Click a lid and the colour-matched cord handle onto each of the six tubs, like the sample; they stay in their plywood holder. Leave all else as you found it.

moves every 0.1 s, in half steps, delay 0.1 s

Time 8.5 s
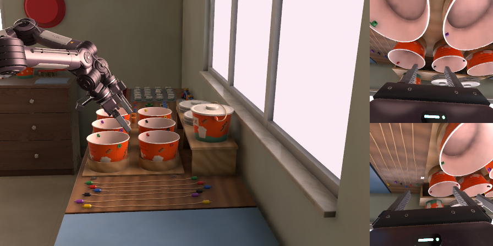C517 R447613617552582522463498593110e377540537 L445613669556582510483500599068e337535686

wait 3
R496498499
hold
R496498499
hold
hold
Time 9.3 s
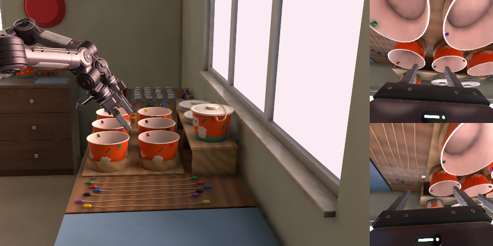C517 R447613617553582521463500593110e377540537 L445613669556582510483500599068e337535686

hold
B501502500
B504506499
R497498501 B509513497
B514520495
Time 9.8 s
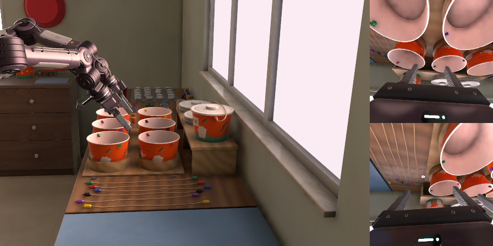C517 R448613618553582521464500593110e378540540 L446612669557582510484500599068e339535689

B518527493
B522533493
B526539492
B530543490
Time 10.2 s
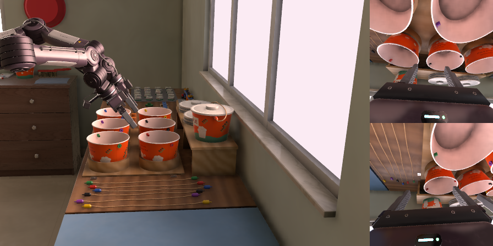C517 R452613628554582520465500594110e381540550 L452613679557582509485500599068e344536699

B533547488
B535551488
B537554488
B538555487
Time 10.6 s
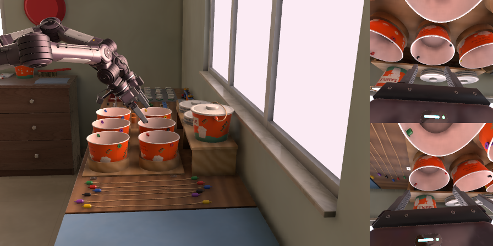C517 R463613648554582518469500595110e390540575 L465613699557582506489500599068e360536726

B539556487
B539557487
B538557487
B537556487
